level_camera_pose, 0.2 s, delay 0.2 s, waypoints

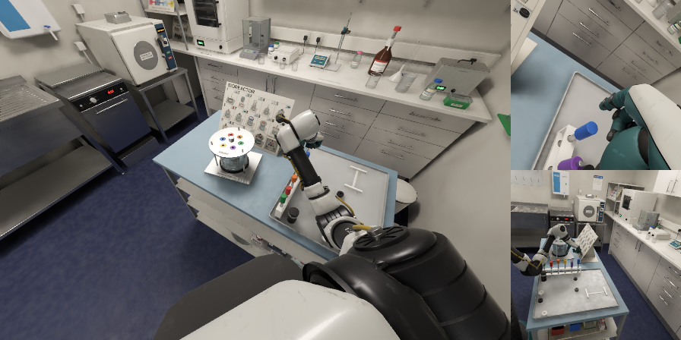R 205 505 531, 0 100 1, 61 -1 79, 72, tips 15 -12 123, 15 106 124, 6 44 74, -10 40 66, -21 39 60. Base. Head -25 50. Camera 688, 0 77 64, 100 0 0
R551626383500600501561499579072t500500500i500500500m500500500r500500500l500500500 B500500500 E500500

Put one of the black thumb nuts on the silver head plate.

R559629378500600500554500584051t500515502i500484502 B500500499 E501500
